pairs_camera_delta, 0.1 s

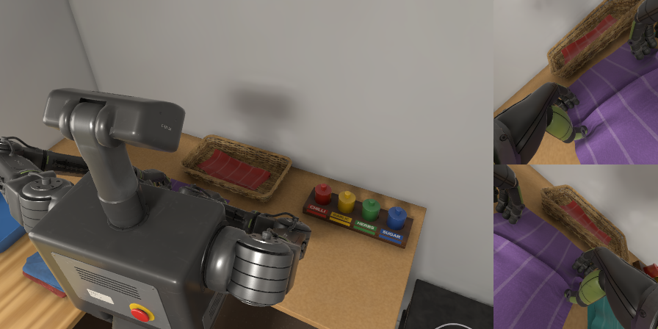R -126 165 1265, 1 72 70, 42 -64 65, 44, tips 15 16 124, 21 76 125, 4 76 126, -13 77 121, -28 78 109. L -292 109 1340, 10 74 66, -54 60 -59, 46, tips 15 -15 124, 21 -75 125, 4 -76 125, -13 -76 122, -28 -78 109. Base. Camera 971, -5 -75 -66

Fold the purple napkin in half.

R: position x=+0 y=+7 z=+1 rotation rx=-0.3 ry=+0.1 rz=-0.3 grip=+18 thumb thumb_x=-2 thumb_y=-15 thumb_z=+0 index index_x=+0 index_y=+3 index_z=+0 middle middle_x=+0 middle_y=+4 middle_z=+0 ring ring_x=+0 ring_y=+2 ring_z=+0 little little_x=+0 little_y=+3 little_z=+0 | L: position x=-3 y=+5 z=+2 rotation rx=-0.2 ry=-0.2 rz=+0.0 grip=+12 thumb thumb_x=+0 thumb_y=+10 thumb_z=+0 index index_x=+0 index_y=-3 index_z=+0 middle middle_x=+0 middle_y=-3 middle_z=+0 ring ring_x=+0 ring_y=-3 ring_z=+0 little little_x=+0 little_y=-2 little_z=+0 | base forward=+0 left=+0 turn_left=+0.0
